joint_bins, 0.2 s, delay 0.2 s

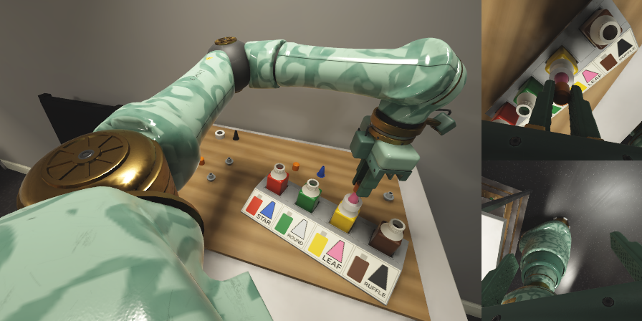R joints 144 70 -114 123 -108 122 -158, 366 -319 267, 0 1 -100, -22 -98 -1, 110. L joints 100 51 -84 112 135 -119 69, 450 232 171, -1 0 -100, -54 -84 0, 18. Torso joints 315. Base. Head 63 42. Camera 113 75 498, 33 66 -67, 89 -45 0

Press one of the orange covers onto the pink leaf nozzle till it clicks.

128 127 128 127 128 128 128 255 123 128 128 128 122 131 125 1 128 128 128 128 128 128
